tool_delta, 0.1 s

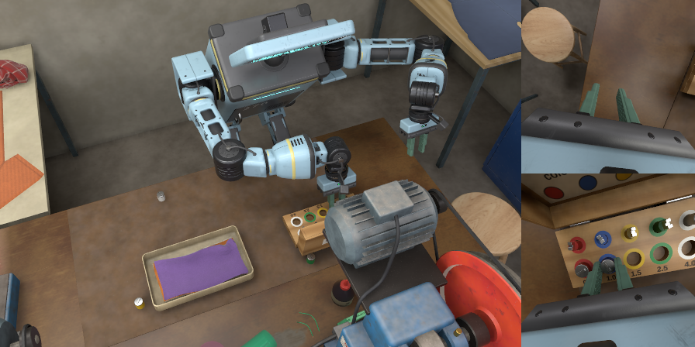R 226 1200 823, 9 97 -24, -93 0 -36, 23. L 495 1126 990, 10 96 -25, -93 0 -37, 32. Base. Camera 1239, -1 78 62, 100 1 0

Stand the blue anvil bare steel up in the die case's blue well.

R500500500500500500510 B500500500
